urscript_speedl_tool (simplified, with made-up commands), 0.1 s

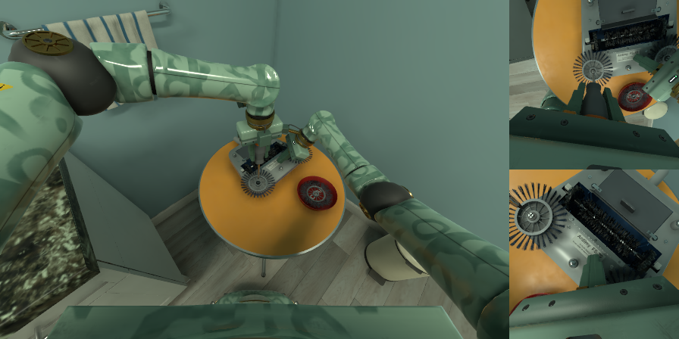R 106 522 456, -51 86 3, -12 -11 99, 0. L 13 382 354, 0 100 1, 94 0 33, 32. Base. Head 0 52. Camera 1333, 0 79 61, 100 0 0

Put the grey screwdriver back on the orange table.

right: speedl(in_tool([0.061, 0.008, -0.105, 0.03, 0.02, -0.02]), a=5)
right: rq_move(255)
left: speedl(in_tool([-0.010, -0.003, -0.027, -0.11, 0.01, 0.96]), a=5)
left: rq_move(255)
set_base([0.000, 0.000, 0.00])
set_head([0.00, 0.00])
